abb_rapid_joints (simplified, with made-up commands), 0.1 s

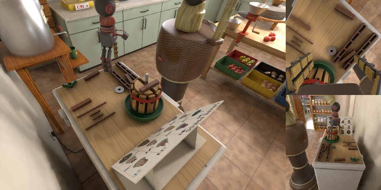R joints -6 15 39 92 0 35 43, 559 60 198, -1 0 -100, -60 -80 1, 123. Torso joints 400. Base. Camera 746 709 674, -35 -58 -73, -88 46 6
MoveAbsJ [-6.3,14.7,39.1,91.8,0.4,34.8,42.9], v10, fine, tool0;
g_MoveTo 123.5;
Set_torso [400.3];
Set_base [0.0,0.0,0.0];

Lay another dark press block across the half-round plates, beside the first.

MoveAbsJ [-1.3,21.3,39.6,86.7,-0.2,32.3,47.4], v400, fine, tool0;
g_MoveTo 128.0;
